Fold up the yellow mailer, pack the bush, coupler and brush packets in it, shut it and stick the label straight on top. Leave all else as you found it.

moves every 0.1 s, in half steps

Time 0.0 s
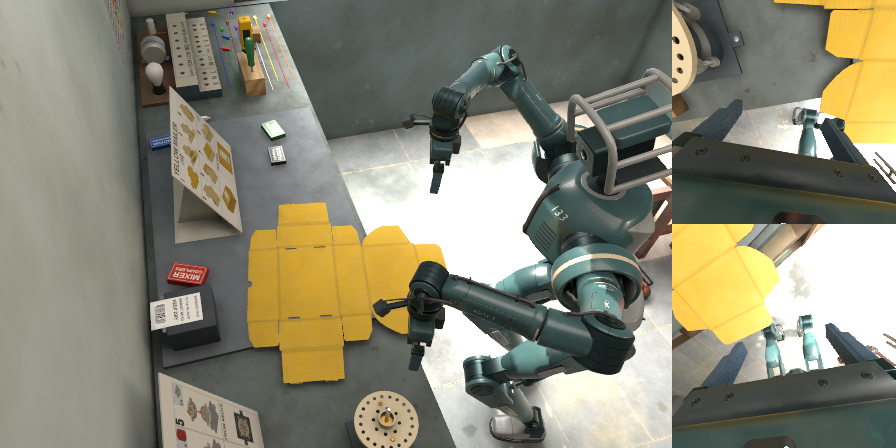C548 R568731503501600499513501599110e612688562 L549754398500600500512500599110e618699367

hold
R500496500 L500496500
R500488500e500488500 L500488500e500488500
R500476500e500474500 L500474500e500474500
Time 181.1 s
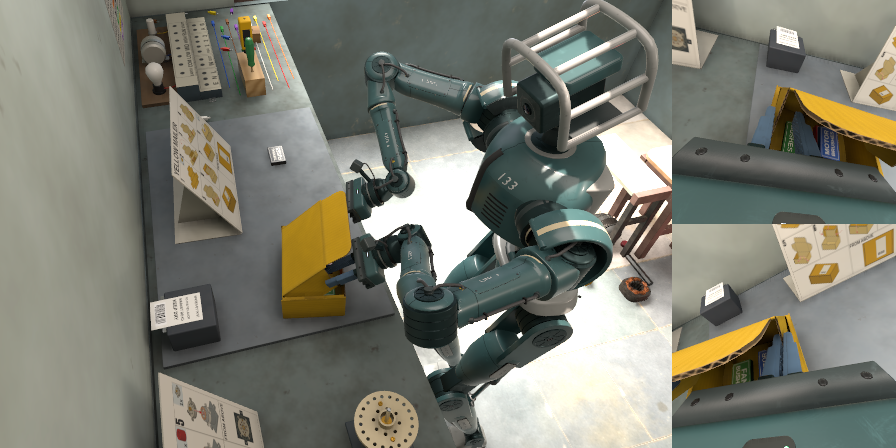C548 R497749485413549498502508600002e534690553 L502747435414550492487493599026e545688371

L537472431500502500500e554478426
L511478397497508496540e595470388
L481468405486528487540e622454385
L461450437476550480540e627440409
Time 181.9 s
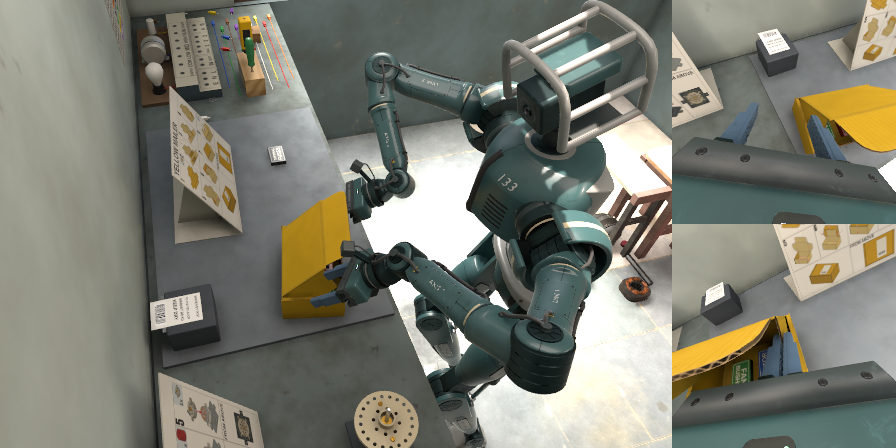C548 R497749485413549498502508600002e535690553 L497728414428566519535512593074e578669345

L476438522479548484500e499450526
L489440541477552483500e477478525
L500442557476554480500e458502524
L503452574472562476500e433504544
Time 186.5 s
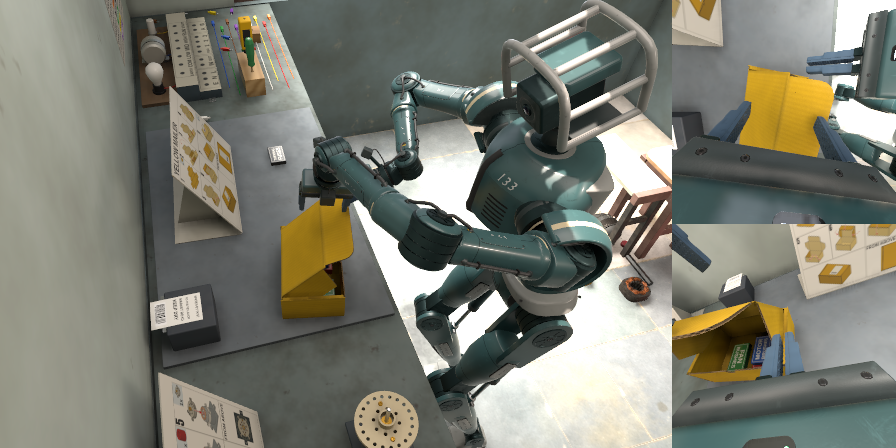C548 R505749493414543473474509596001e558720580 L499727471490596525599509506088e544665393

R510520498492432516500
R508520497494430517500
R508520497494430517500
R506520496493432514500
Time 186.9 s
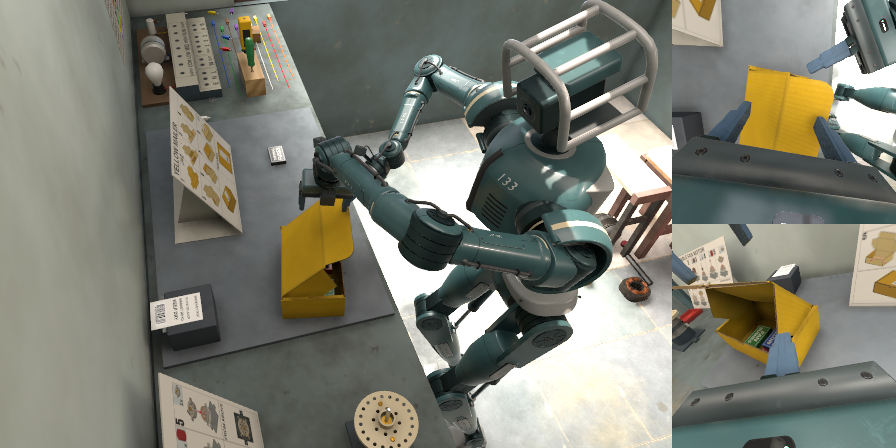C548 R506753492433531432430507571000e575714592 L499727471490596525599509506088e544665393

R503520493494434513500
R502518492494436513500
R502514492495444511500e491544482
R500508491495456511500
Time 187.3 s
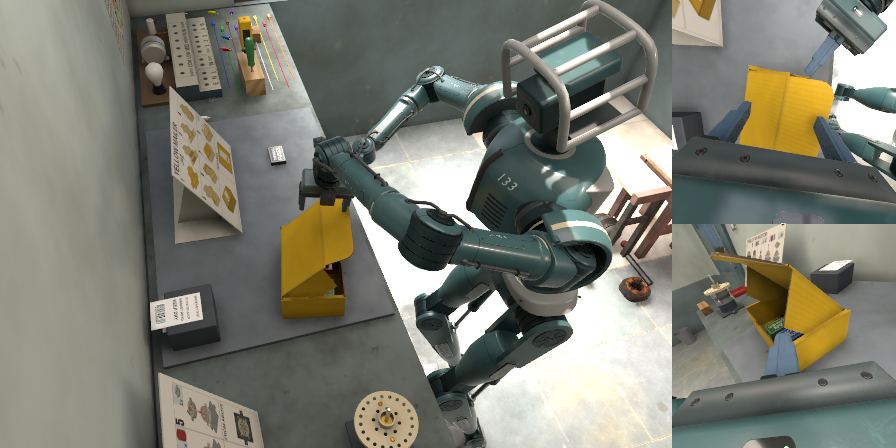C548 R506757491466524409407501535000e577722591 L499727471490596525599509506088e544665393

R499500493497474507500
hold
R500498500500498500500
hold
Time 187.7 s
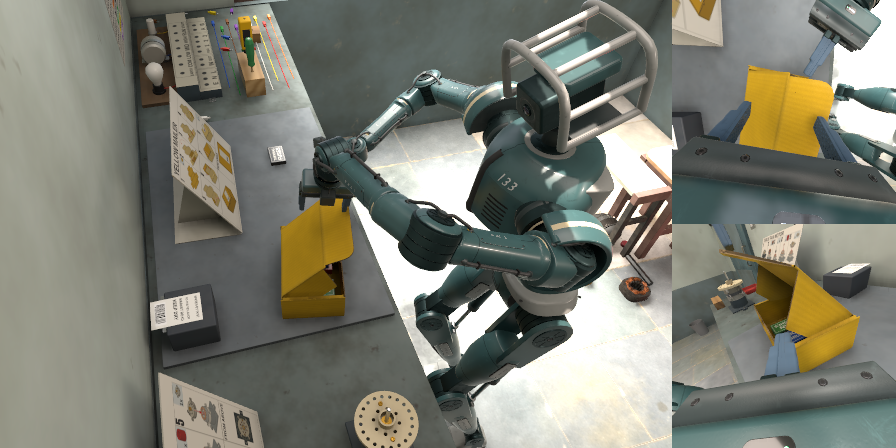C548 R506757490473522406404500528000e575724589 L499727471490596525599509506088e544665393

hold
hold
R488512468
R480524444
R483530457
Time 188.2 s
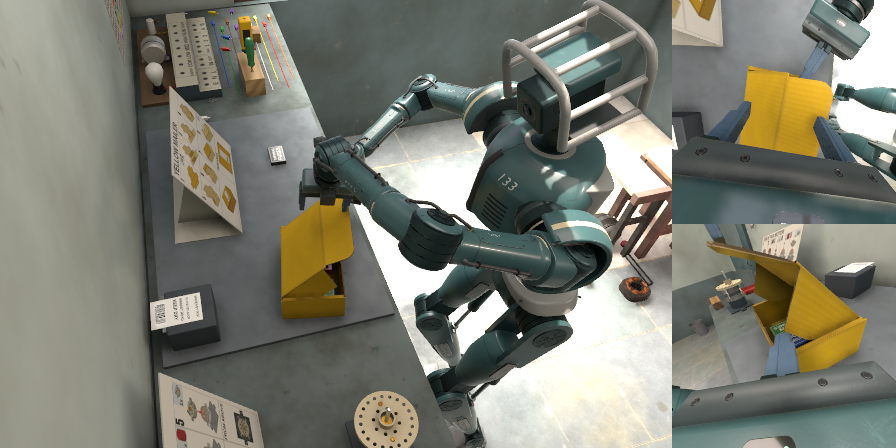C548 R504759484473522406404500528000e570727585 L499727471490596525599509506088e544665393

R493526486 L500504500
R500518500 L506518501
L512532499500498500500
L512540499
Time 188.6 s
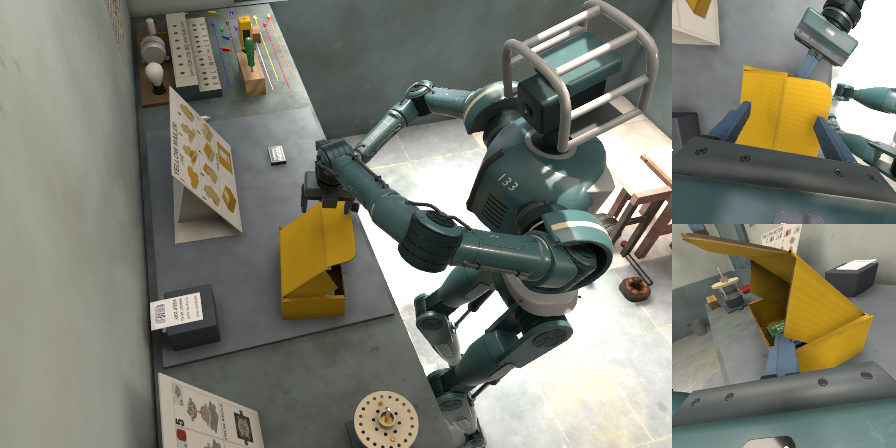C548 R503762482473522406404499528000e569729584 L501730471490596525599508506088e543666393

L509538500
L507532499
L503528499
L496532498
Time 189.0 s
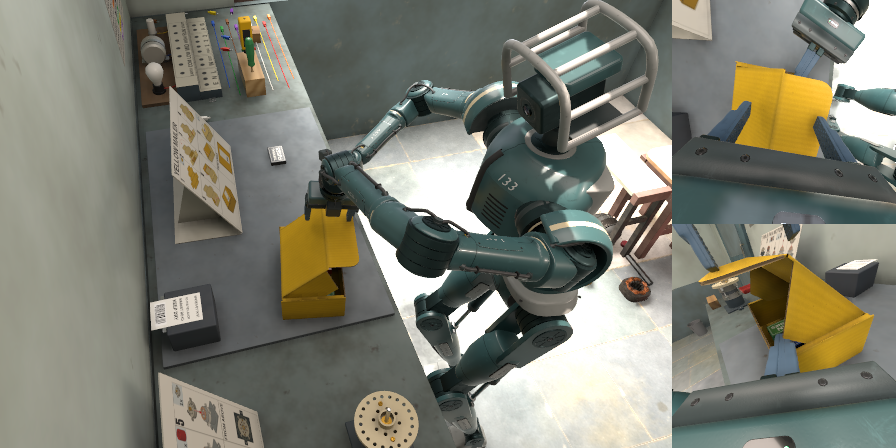C548 R503762482473522406404499528000e569729584 L502736471490596526599509507088e542668392

L492542498e494512508
L486544498
L479542497
L473536496
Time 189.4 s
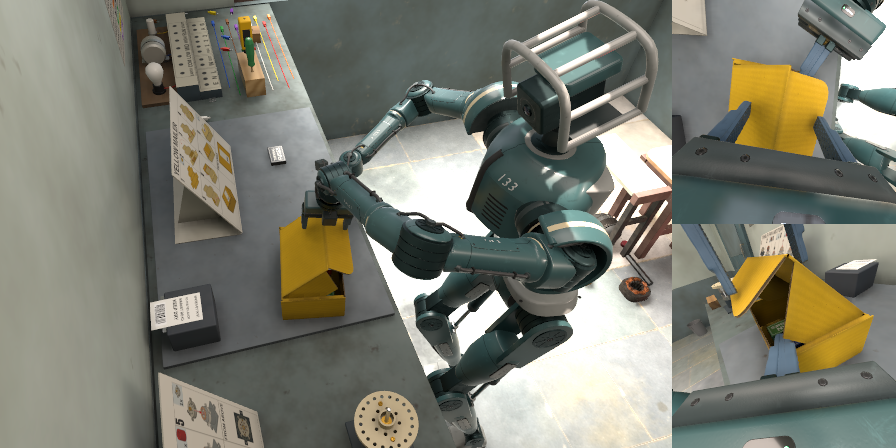C548 R503762482473522406404499528000e569729584 L500744471490596526599508507088e541672394

L469530496
L469524496
L475514497
L500498500
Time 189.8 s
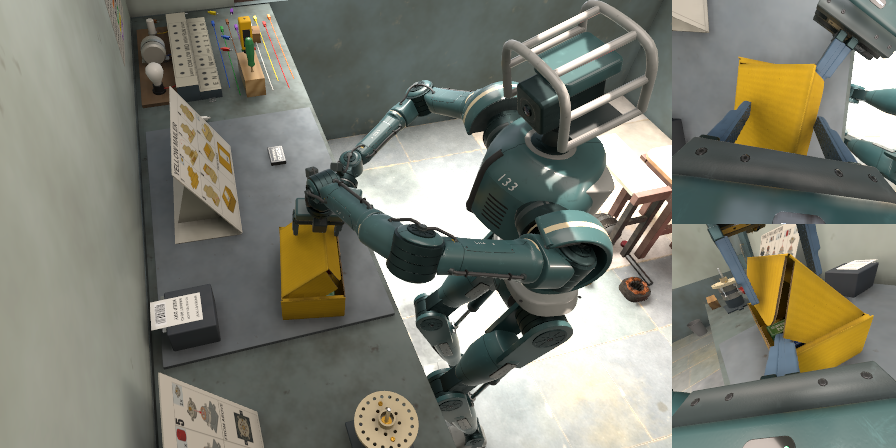C548 R503762482473522406404499528000e569729584 L494749470491596525599508507089e539677395

L525482503
L536460504e515460487
L534448503e518454491
R503502504 L521464503e511472494
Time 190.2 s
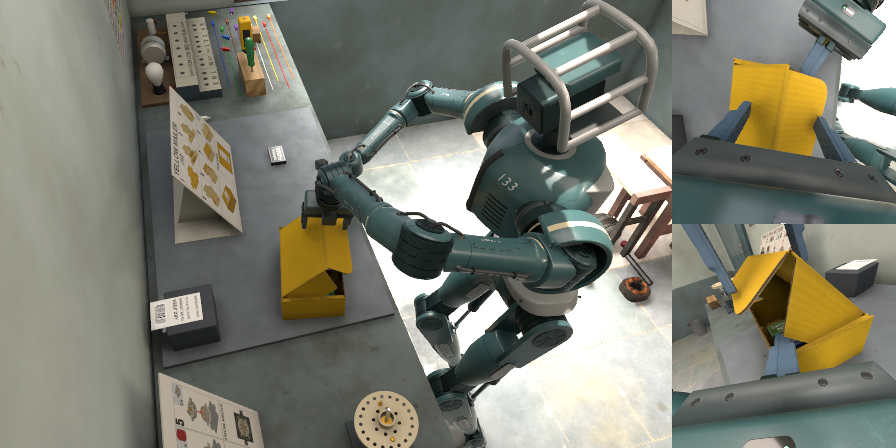C548 R503762482473522406404499528000e569729584 L501741471490596525599509507088e542670393

R503496508 L508488502
R506490525
R509488537
R509500528 L496502500
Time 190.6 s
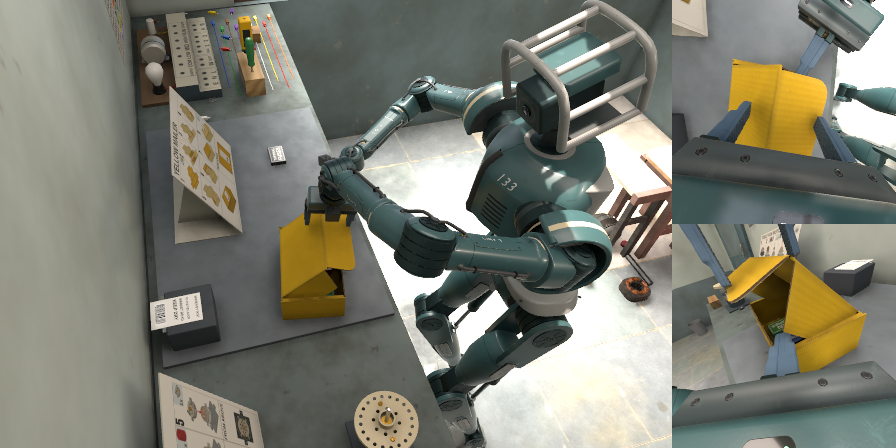C548 R504760487473522406404500528000e572727586 L502740471490596525599509507088e542669393

R504514511 L491510500
R500514500 L483522499
L474532499
L466532497
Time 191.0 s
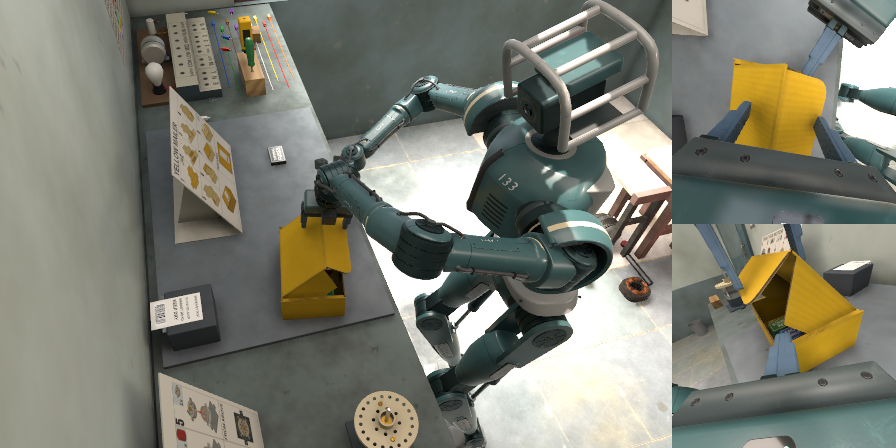C548 R505761488473521406404499528000e573727587 L499743471490596525599508507089e541672394

L466526497501500498488
L477526498500500480500
L489530499501500465500
L496522500502500472500
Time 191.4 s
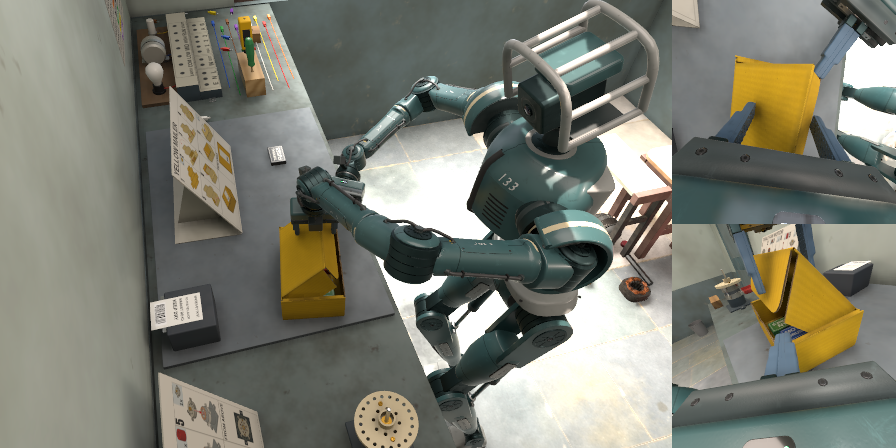C548 R505761488473521406404499528000e573727587 L494748470503597526600495507077e537681398

hold
hold
hold
L499520497499498511497e503486493
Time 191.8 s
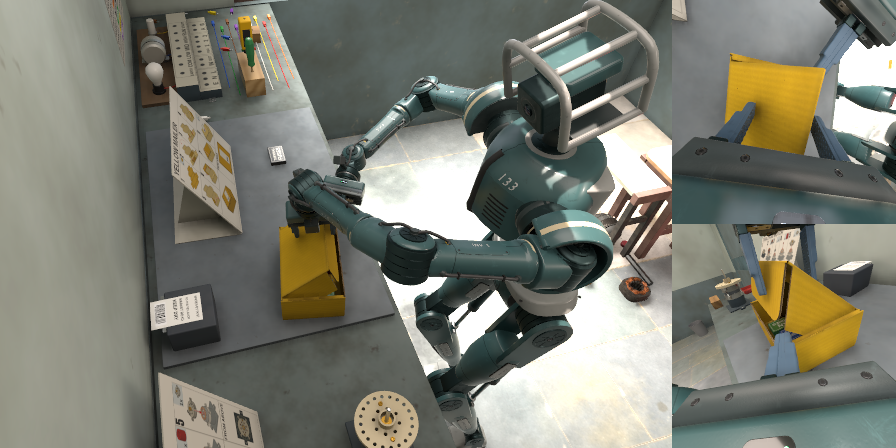C548 R505761488473521406404500528000e573727587 L494749470507596526599491507077e537683399

L498532495498496523500e506482483
L503536495497496525500e508480484
L506534496497498521506e504488491
L510532498e502496496
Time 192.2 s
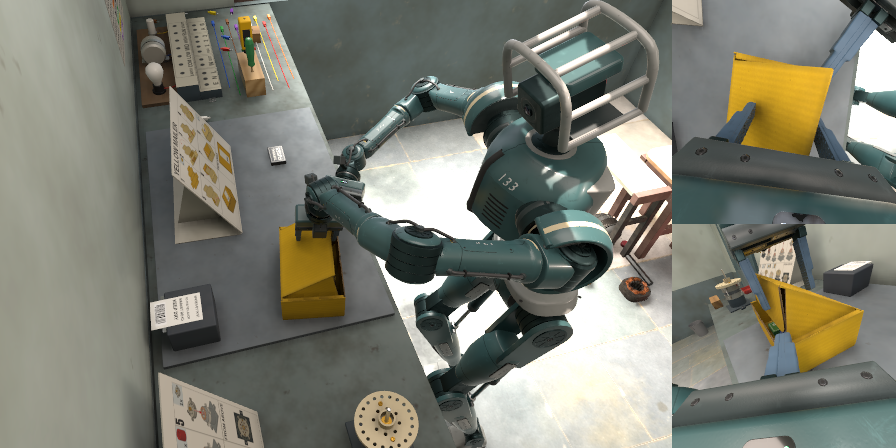C548 R505761488473521406404500528000e573727587 L495754470490596525599508509081e538678396

L512526499499500502503
L513524500499500493500
R497510501 L513522500501500485512
R498500504 L516522499500498480500
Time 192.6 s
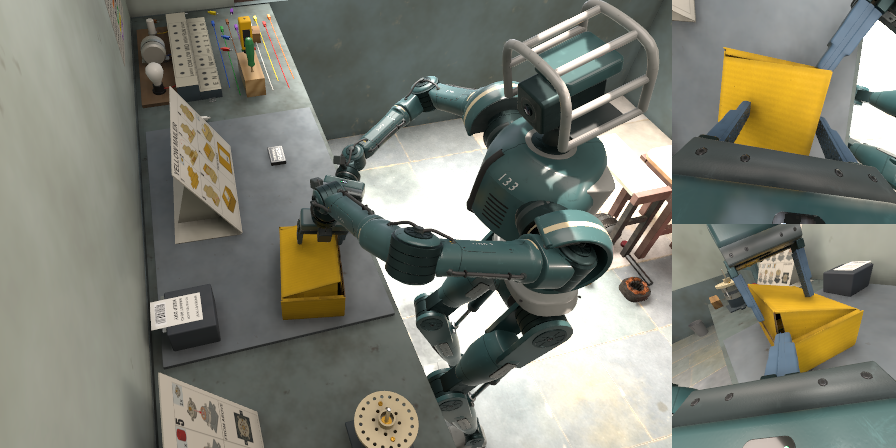C548 R505761488473521406404500528000e573727587 L497757470489596525599509508089e538679396

R500488509 L515522501501500483510
R507474528 L518522500500500487500
R513468548 L513520500501500489500
R514470555 L513520501500500491500
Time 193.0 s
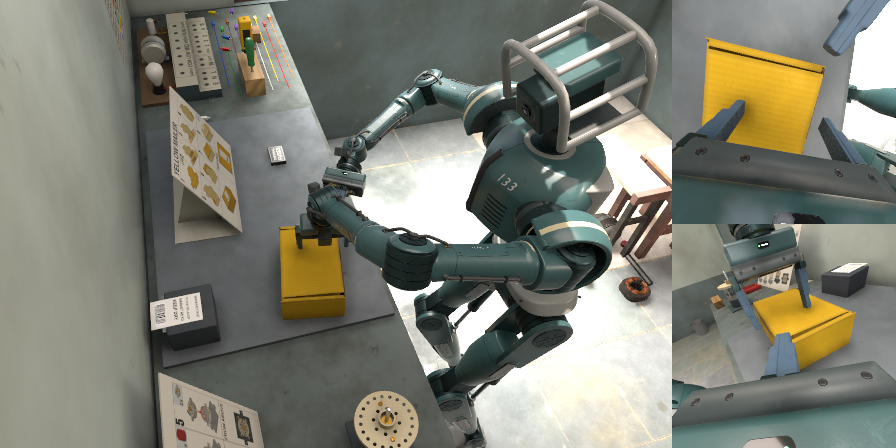C548 R506757492473522406404500528000e576722590 L499760470498597526600500509104e537683396

R514474551 L509516500
R508484530 L506502501501500494500
L504484495501500494460
L489460473499500497460e508478482
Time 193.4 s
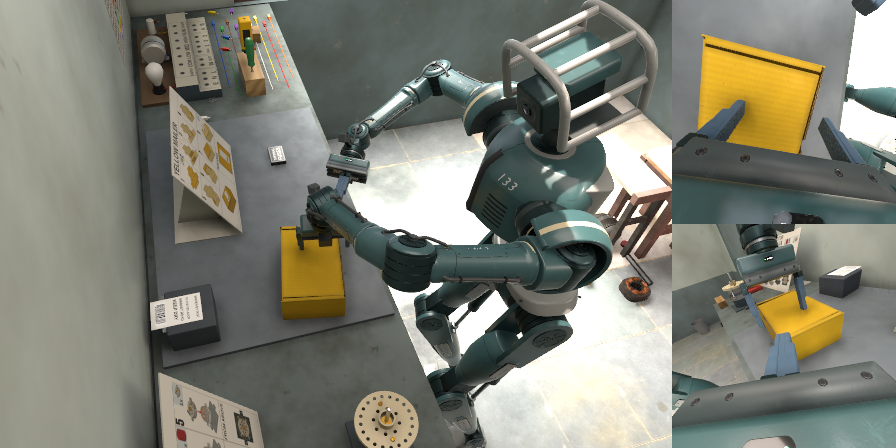C548 R508753501473522406404500528000e581718593 L500760470501597526600497509100e537683395

L470438446499500502460e514468465
L459430432500500504460e518470457
R500500500 L460434435500500504460
L477458460498500504460
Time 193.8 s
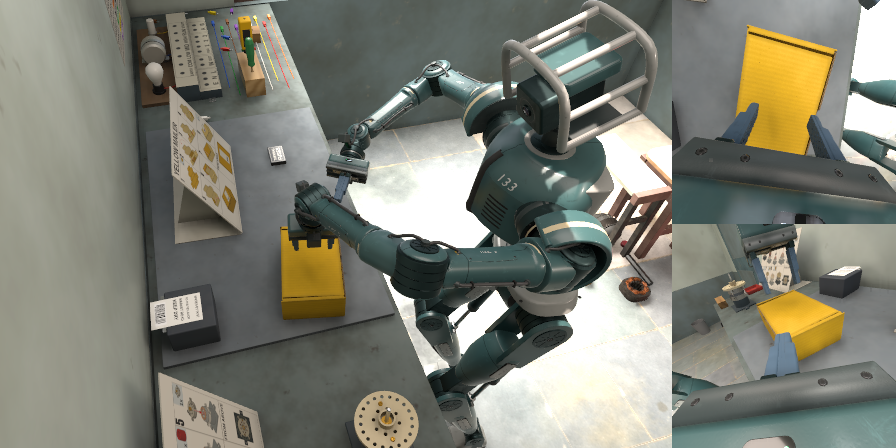C548 R508753500473522406404500528000e581718593 L493746458498597526600500509064e541677387

L493486486499500502460
L500500500500500500460
L500502500500500500460
L500500500500500500463
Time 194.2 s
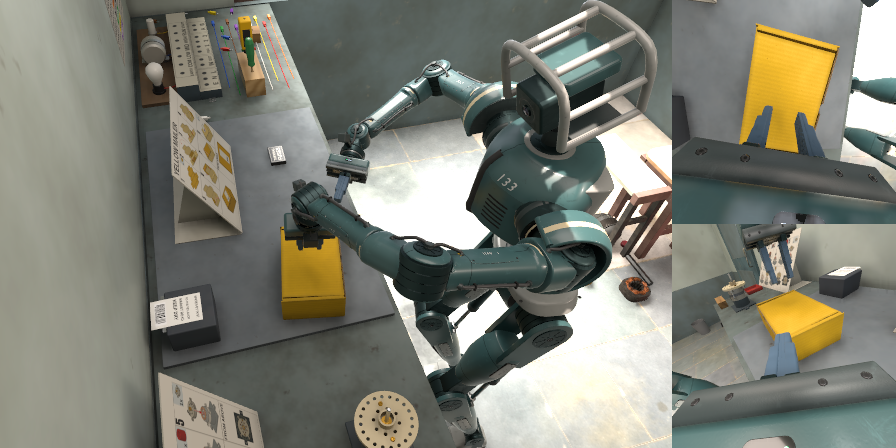C548 R508753501473522406404500528000e581718593 L492744456497597526600500509028e541677386

hold
hold
hold
R505476518500500500530 L500490500
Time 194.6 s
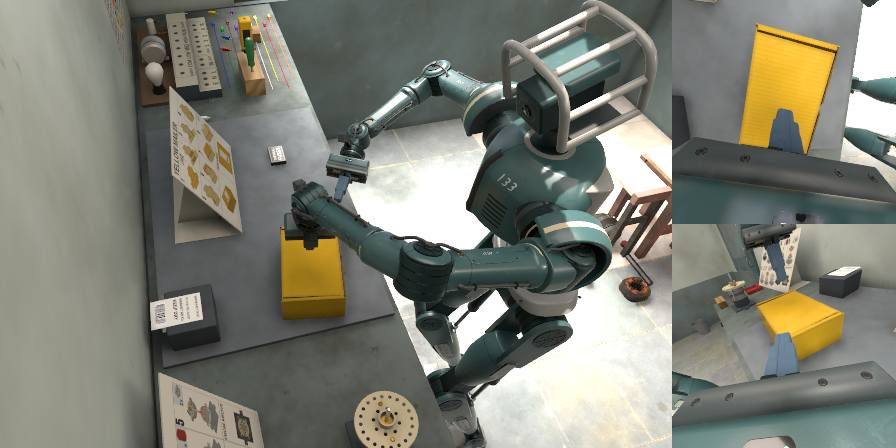C548 R508753501473522406404500528000e581718593 L492744456497597526600500509000e541677386

R510452540498504499500 L500480500
R513432566492520494500 L500468500
R518430584484538488500 L500462500
R519440595481544484500 L500460500
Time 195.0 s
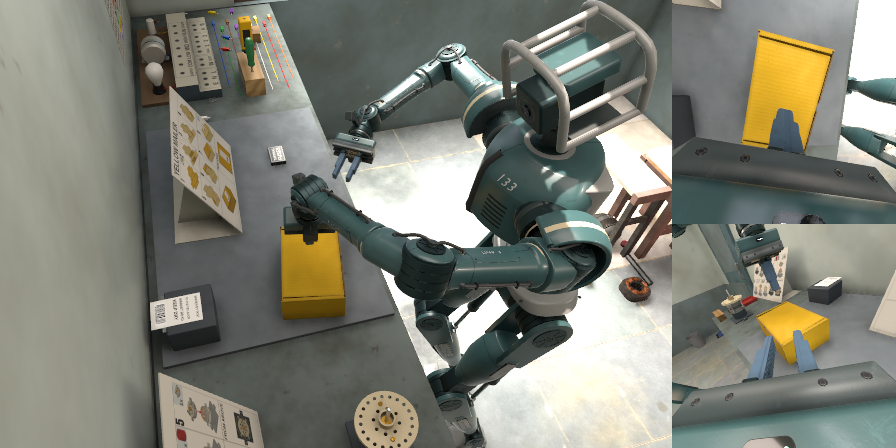C548 R510742511464520409407504537026e593705599 L492740456497597526600500509000e542674386

R519456602481544484500 L500462500
R518466608480546486500e576402498 L498468499e505480504
R519470615478548485500 L499476502
R519470619478548485500 L499486502
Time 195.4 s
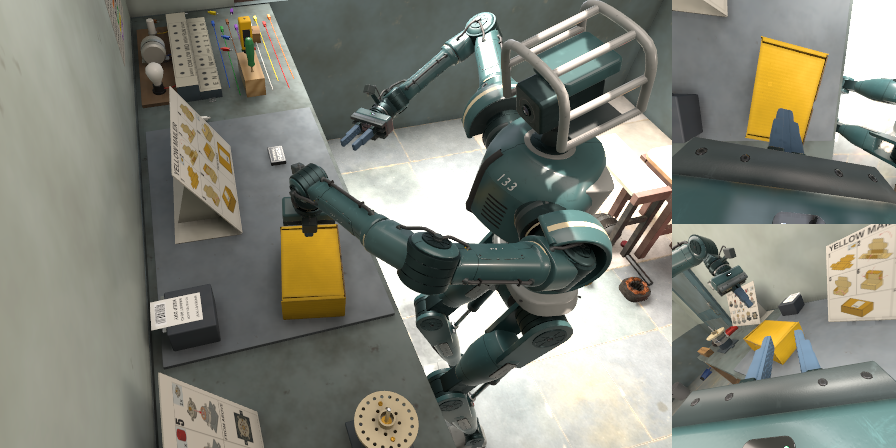C548 R515733532437514423426521564030e609683599 L491732456497597526600500509000e543671386

R520472618479548484500 L500494500
R520472618479548484500
R520472618479548484500
R520472618479548484500
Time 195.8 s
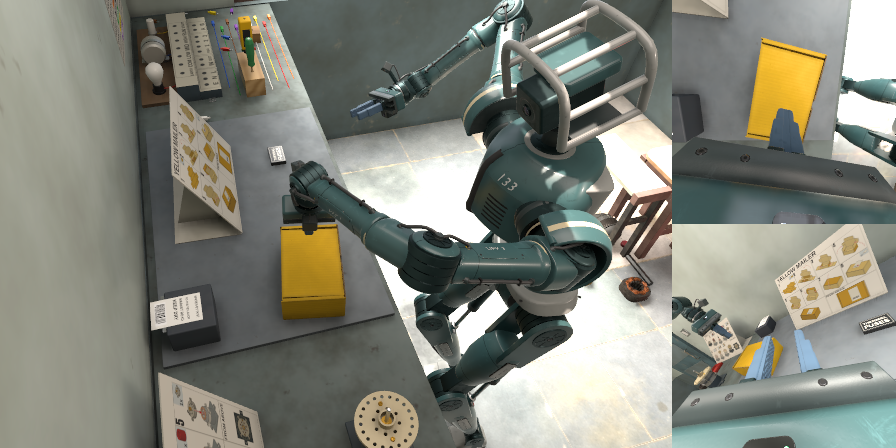C548 R520726561414513451460541582030e624670593 L492731456497597526600500509000e543670386

R519472615480548486500
R517478596484540488500 L500502500
R514484573487530490500
R506490543492516494500
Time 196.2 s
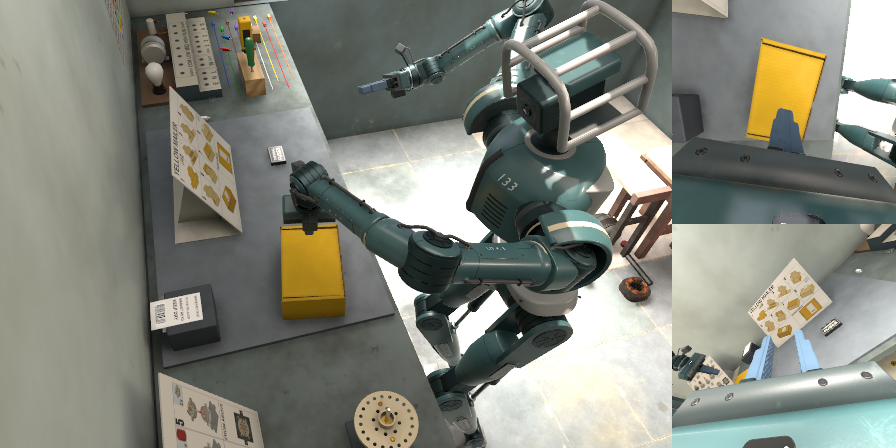C548 R524721581404517477489554584030e633663587 L492731456497597526600500509000e543671386

R501496516
R499500502500502500500
R500500500
hold
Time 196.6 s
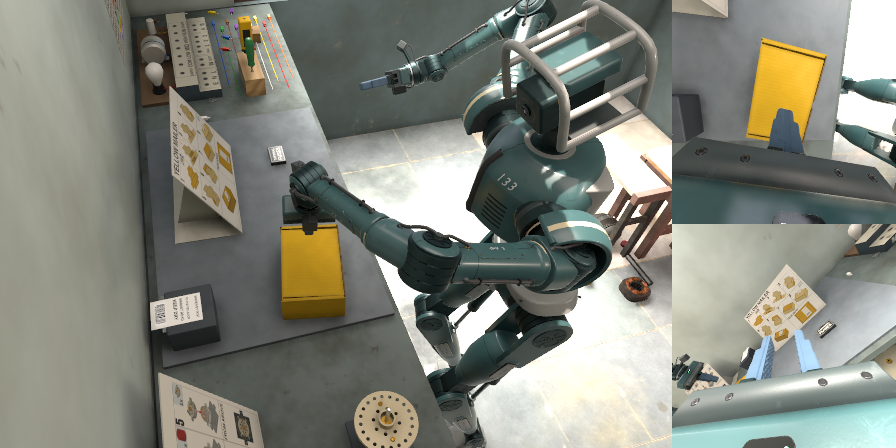C548 R524720583404517479492555583030e633662586 L492731456497597526600500509000e543671386

hold
B500500503
B500499509
B499498516
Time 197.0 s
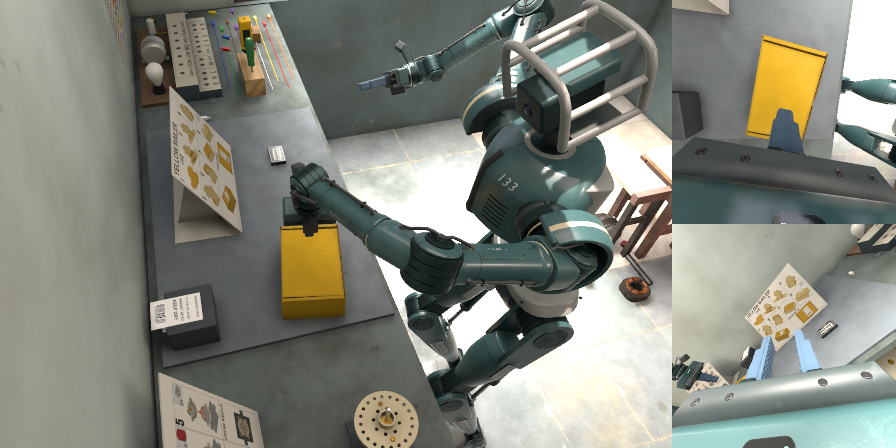C548 R522720582404517478491555583030e632662587 L492731454497597526599500510000e544671385

B498497524
B498497531
B498497538
B498496545
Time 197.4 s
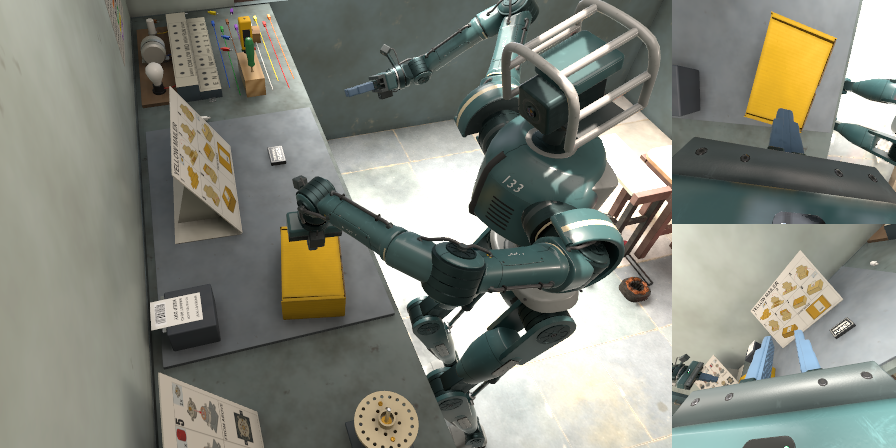C548 R512720573407517468483555582030e622662588 L494731443494597525598500520000e552671380

B498495552
B498494557
B497494562
B497493567
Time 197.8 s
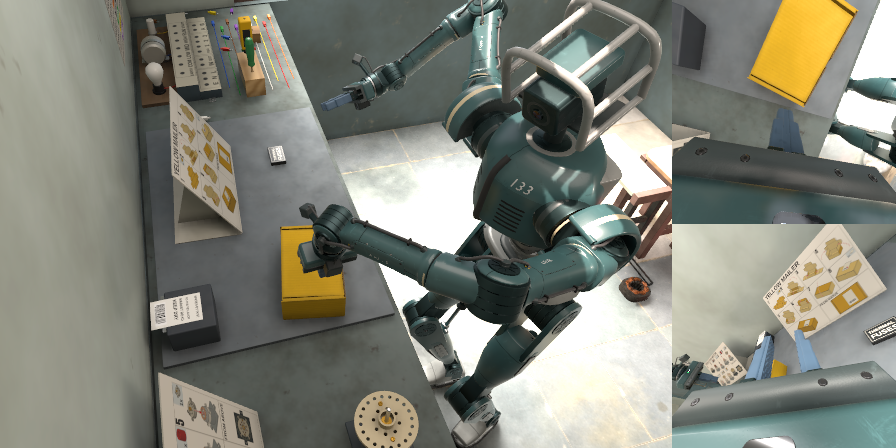C548 R496720555414517453469555577030e603662589 L501731423490597524593500537000e568671372

B497493572
B497493576
B496493579
B496492582
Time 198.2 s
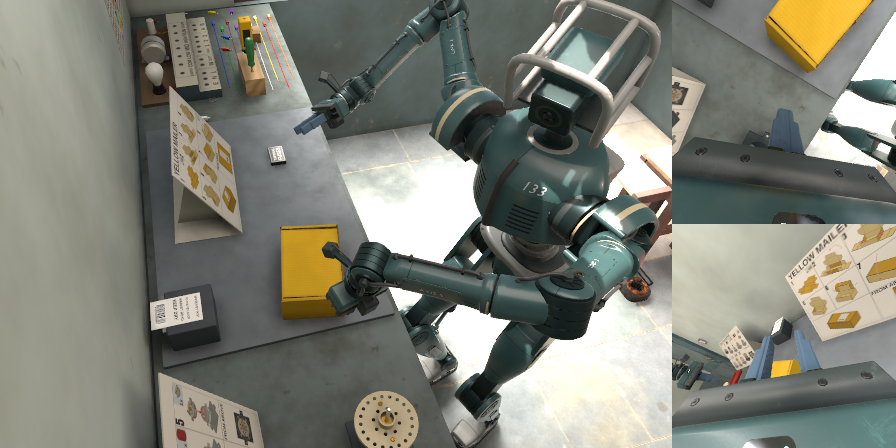C548 R481720527427517434452555568030e577662585 L515731401485597521582500557000e591671366

B496491584
B497491585
B497492586
B496492586
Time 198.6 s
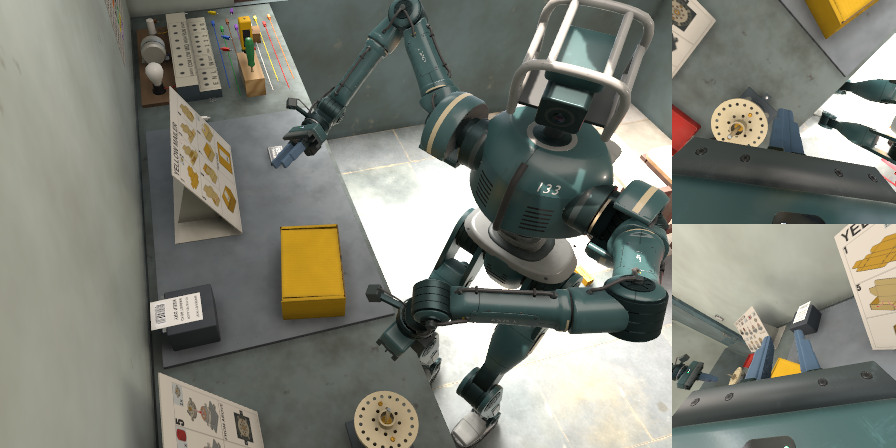C548 R471720494445517418436555554030e550662574 L536731380480597517565500576000e619671365

B496492585
B496492584
B497492583
B497492580
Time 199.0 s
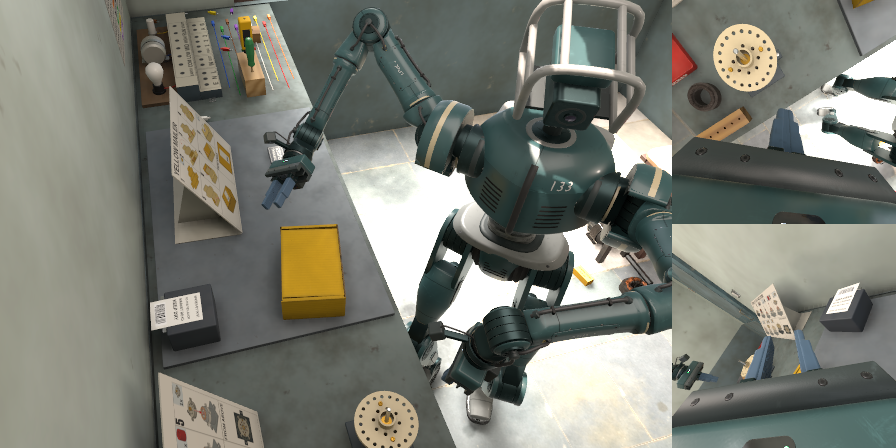C548 R470720459467517407425555537030e527662557 L562731365476597511545500589000e645671371

B497492576
B496493572
B496494568
B497494563
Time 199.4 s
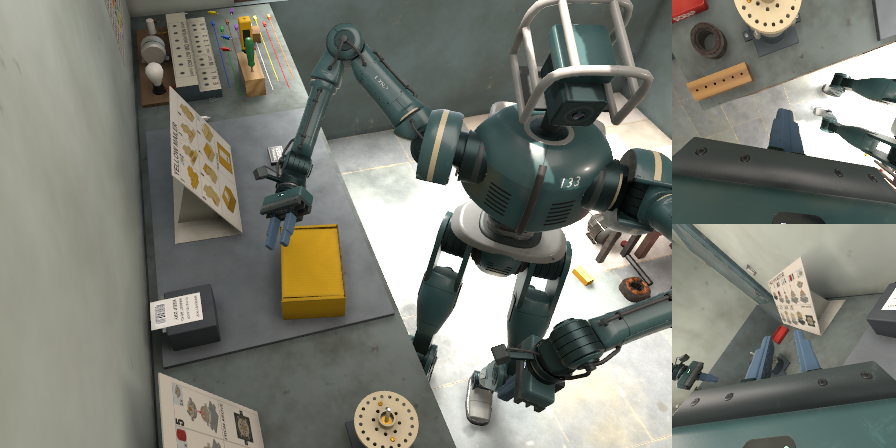C548 R476720431487517402419555520030e511662538 L585731358475597506525500597000e666671382

B498494558
B498495552
B498496545
B498496538
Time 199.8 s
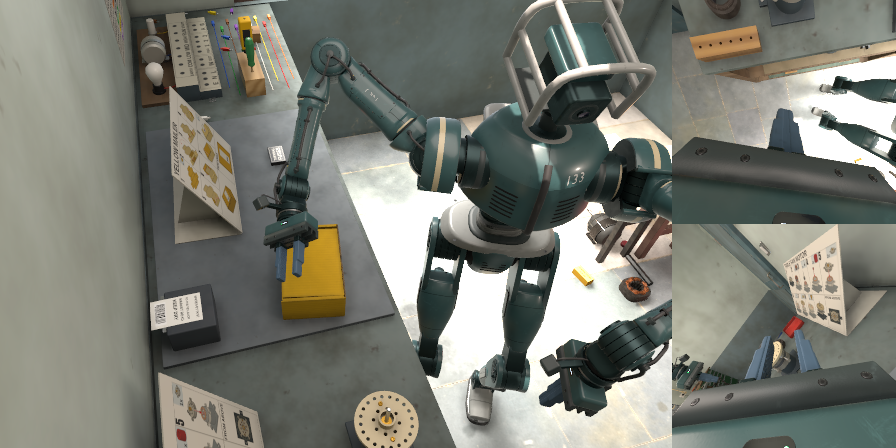C548 R484720412502517402417555508030e502662522 L602731356474597502511500599000e680671392

B498497532
B499498525
B499498517
B500499509
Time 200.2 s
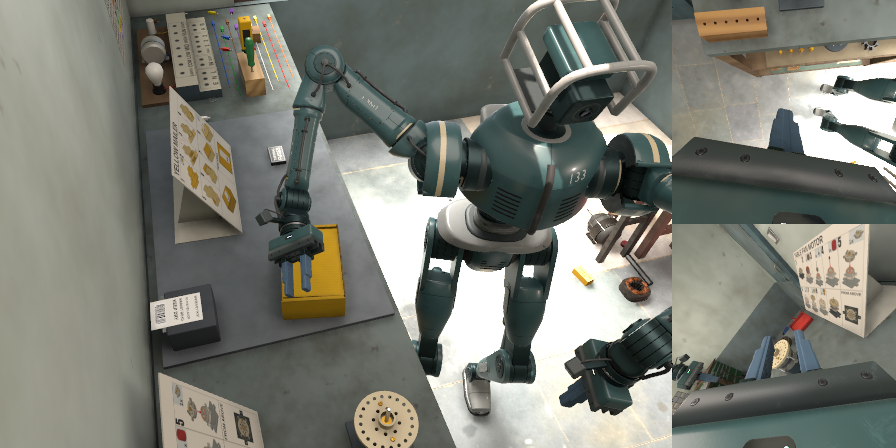C548 R488720404508517402416555503030e499662513 L610731356474597501504500600000e686671398

hold
hold
hold
hold
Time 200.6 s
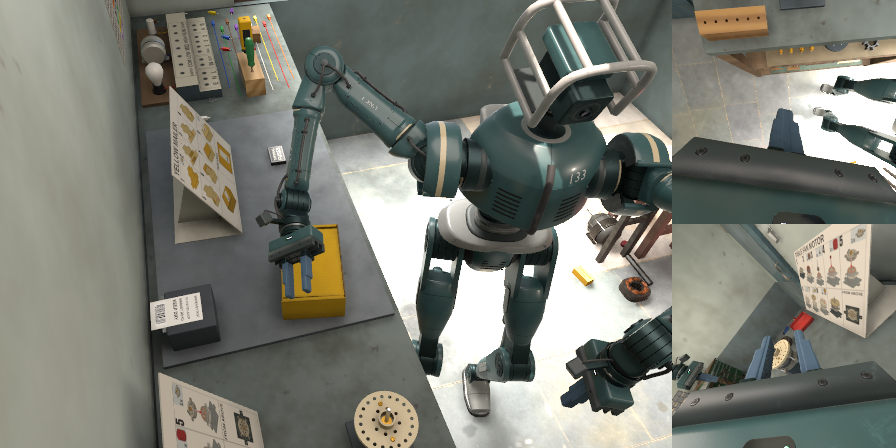C548 R488720404508517402416555502030e498662513 L610731355474597501504500600000e686671398

R468502512502508496500
R436506523503516493500
R404508535507524490500
R386510541509530486500
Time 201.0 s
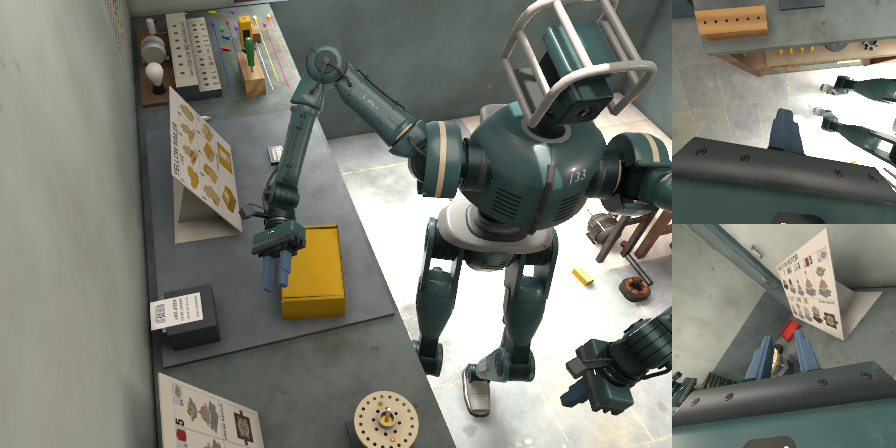C548 R473721409497521402421559515030e499660513 L610731356474597501504500600000e686671398

R375510545509532485500
R375510545509532485500
R375510545509534486500
R375512545509534486500
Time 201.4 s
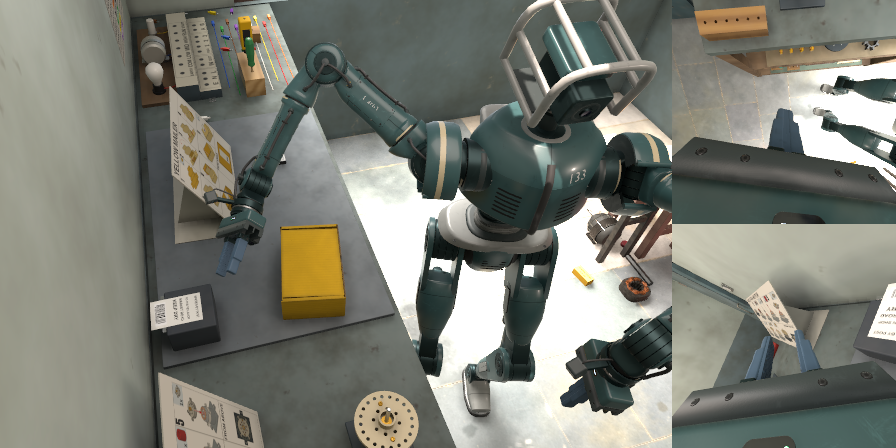C548 R447723419476528407434566537030e499658510 L610731356474597501504500600000e686671398

R375512545509534485500
R375510545509532485500
R375510545509532486500
R380510543509532486500
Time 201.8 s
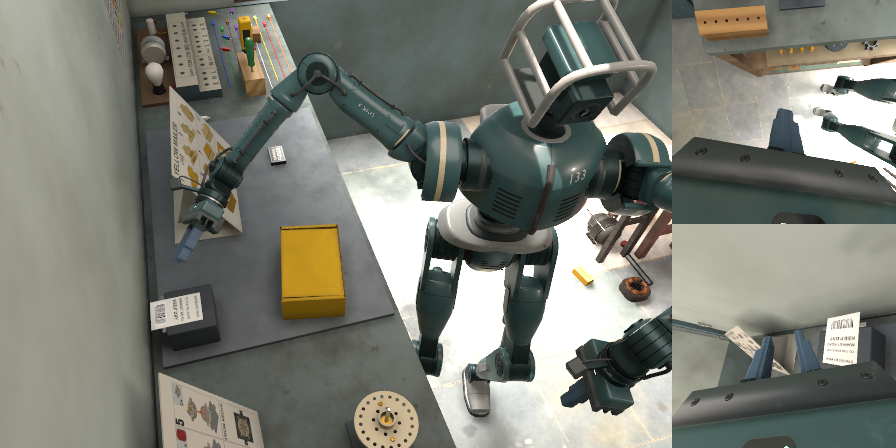C548 R423725428461536415449569552030e496658503 L610731356474597501504500600000e686671398

R402510536508528488500
R428506526506520492500
R463502513
R487500505500504500500
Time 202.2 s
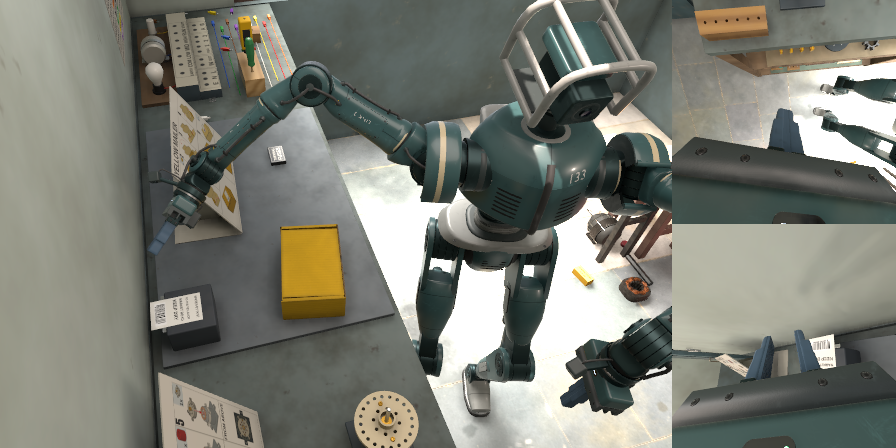C548 R408726434452542423462569561030e492660496 L610731355474597501504500600000e686670398

hold
hold
R501502498
R501510498e500506496 L500508500e500508500
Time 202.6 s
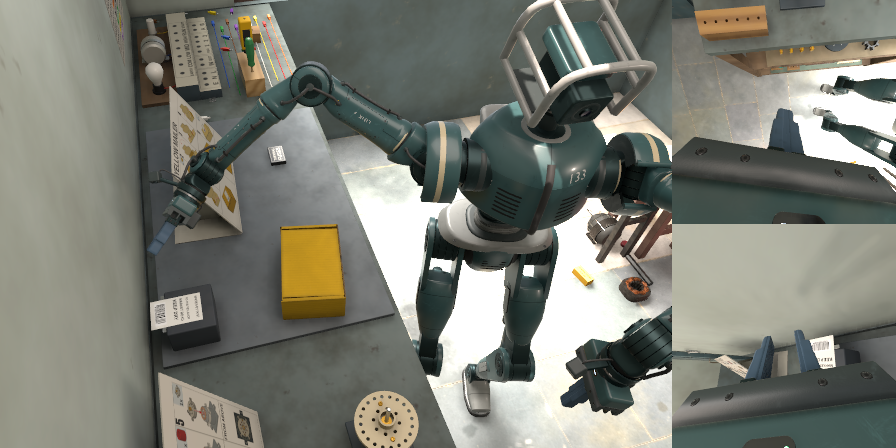C548 R407726434451542423462569562030e492661496 L610731356474597501504500600000e686671398

R502522501e500520496 L500522500e500522500
R500538500e501536498 L500540500e500538500
R500550500e499546502 L500550500e501548498
R500552500e497548501 L500552500e501548498
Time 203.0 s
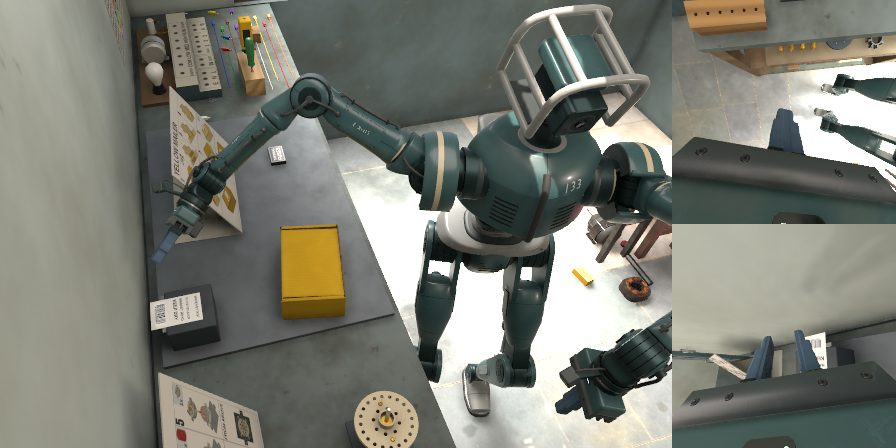C548 R408735434451542423462569562030e492668496 L610740356474597501504500600000e686678398

R500548500e499544502 L500548500e500544500
R500542500e500542500 L500542500e500542500
R500540500e500540500 L500540500e500540500
R500540500e500540500 L500540500e500540500
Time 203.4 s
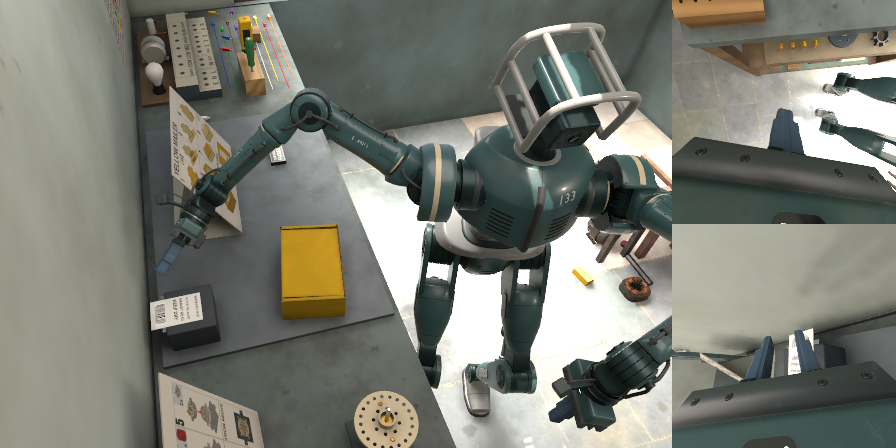C548 R408743434451542423462569562030e492677496 L610748356474597501504500600000e686687398

R500538500e502540501 L500538500e500540500
R500538500e502540501 L500536500e500540500
R500528500e504534500 L500528500e499536502
R500516500e505518498 L500516500
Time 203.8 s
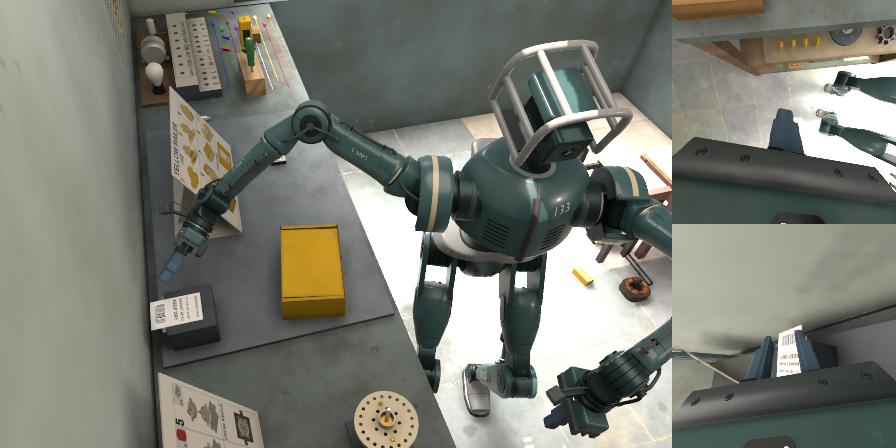C548 R407752434451542423462569562030e492685496 L610756356474597501504500600000e686695398

Re504504500
R500500500
hold
hold
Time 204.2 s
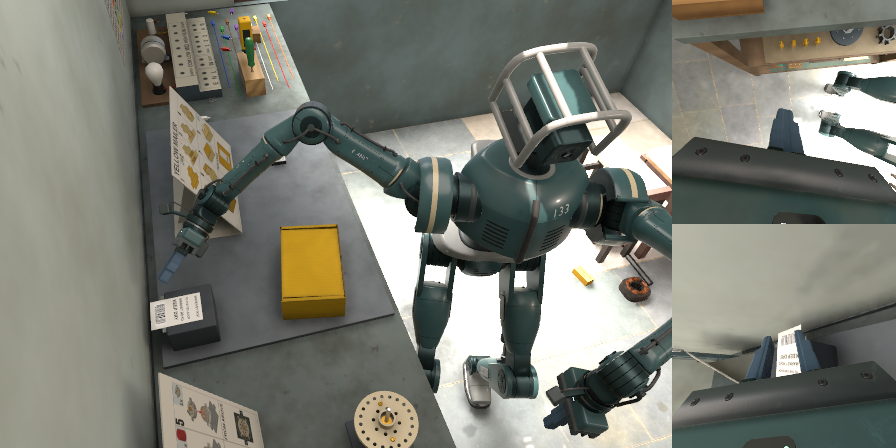C548 R408752434451542423462569562030e492686496 L610756356474597501504501600000e686696398

R489512495493498492500
R478526490485496484500
R469540486482496478500
R471544486480496477500
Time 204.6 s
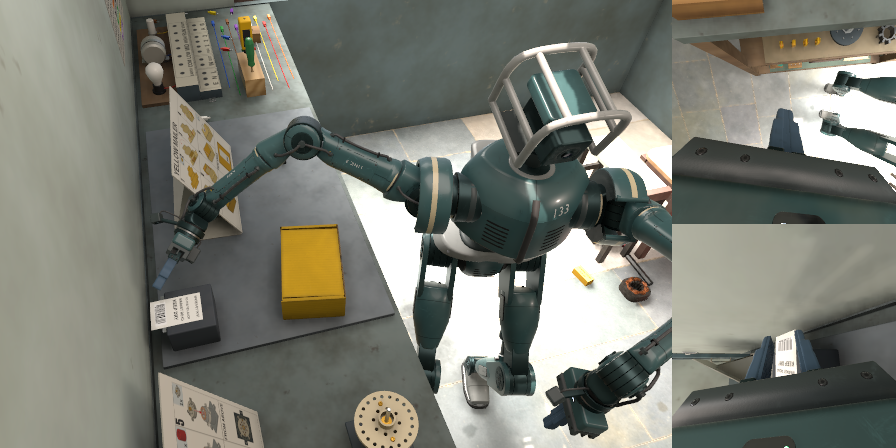C548 R403757432458539418470579553030e488693492 L610756356474597501504500600000e686696398

R481538489483496481500
R491528491486496487500
R495514496
hold
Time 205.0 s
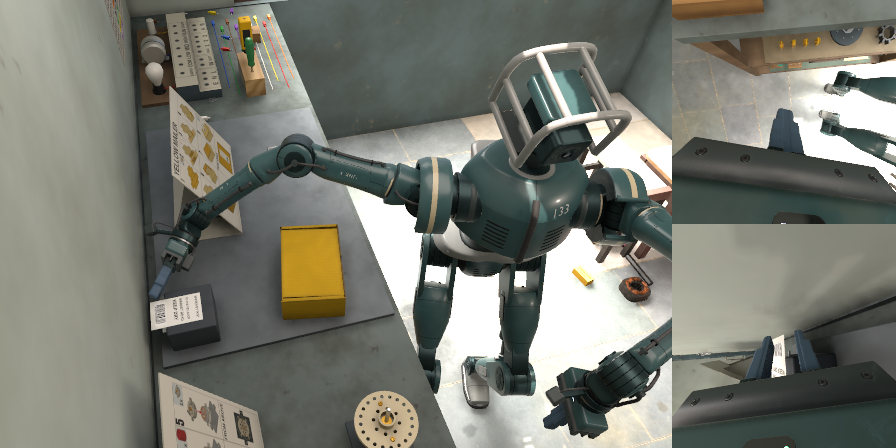C548 R401762430463535414475586545030e483704489 L610756356474597501504500600000e686696398

hold
hold
hold
R499502493492500494500
R498502486483498490500
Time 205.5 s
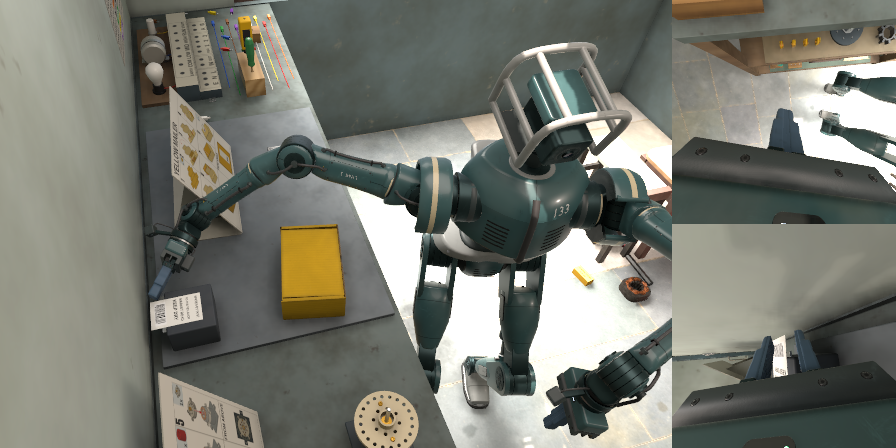C548 R401762429464532413478588542030e483704488 L610756356474597501504500600000e686696398

R496504480477498487500
R494504480475498486500
R496504480474498485500
R496504480475498486500
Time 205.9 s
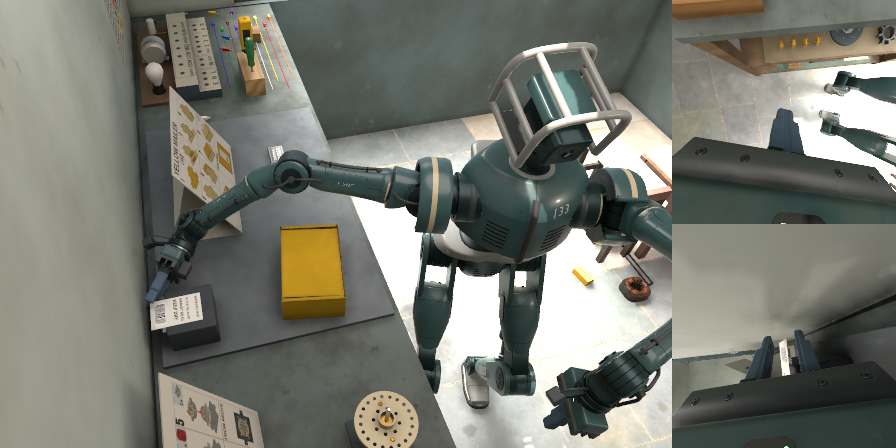C548 R399763425468519407486596525030e481714486 L610756356474597501504500600000e686696398

R494502484478498490500
R496502489484498492500
R499500493
R499500497
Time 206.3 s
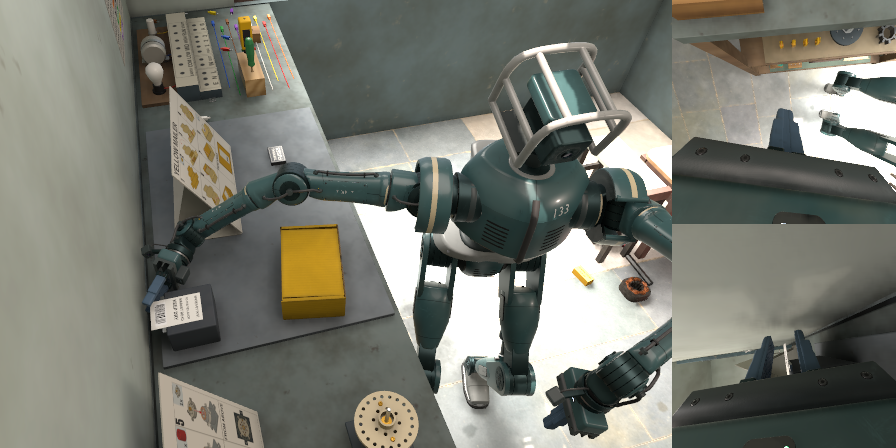C548 R399764423470512405491598516030e481721483 L610756356474597501504500600000e686696398

hold
R500502500500500500470
hold
R500500500
